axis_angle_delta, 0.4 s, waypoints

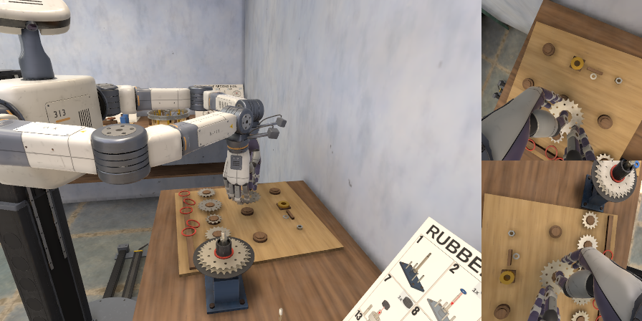R 594 132 139, 10 68 -72, -6 -72 -69, 33, tips 23 57 116, 21 102 125, 4 108 124, -13 104 122, -28 102 103. L 595 152 138, -2 -69 -73, -6 -72 69, 34, tips 24 -57 117, 21 -103 125, 4 -108 124, -12 -104 122, -28 -102 103. Base. Camera 734 -654 526, -19 91 -36, 98 21 0

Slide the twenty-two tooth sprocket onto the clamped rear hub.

right position: 0.2 -8.5 4.9; rotation: 0.42 0.37 -0.83 1.2; gripper: 3.1; thumb: 0.0 0.0 0.0; index: 0.0 0.1 0.0; middle: 0.0 -0.5 0.1; ring: 0.0 0.0 0.0; little: 0.0 0.0 0.0
left position: 0.2 -8.7 4.9; rotation: -0.26 0.37 -0.89 1.0; gripper: 3.1; thumb: 0.0 0.0 0.0; index: 0.0 0.0 0.0; middle: 0.0 0.4 0.1; ring: 0.0 0.0 0.0; little: 0.0 0.0 0.0
base: 0.0 0.0 0.0
